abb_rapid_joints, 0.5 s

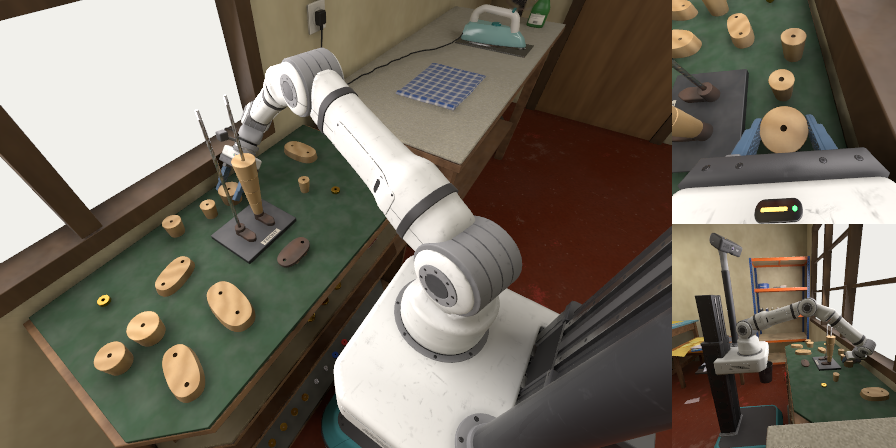R joints 18 67 64 45 73 50, 716 -55 808, 1 71 -71, 100 -1 0, 61. Torso joints 481. Base. Camera 48 319 1443, 40 -53 -75, -81 -58 -2
MoveAbsJ [18.0,66.5,63.7,44.9,73.0,49.5], vmax, fine, tool0;
g_MoveTo 61.2;
Set_torso [480.7];
Set_base [0.0,0.0,0.0];

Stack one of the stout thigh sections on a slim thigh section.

MoveAbsJ [17.7,54.1,69.6,43.9,77.4,54.4], vmax, fine, tool0;
g_MoveTo 53.7;
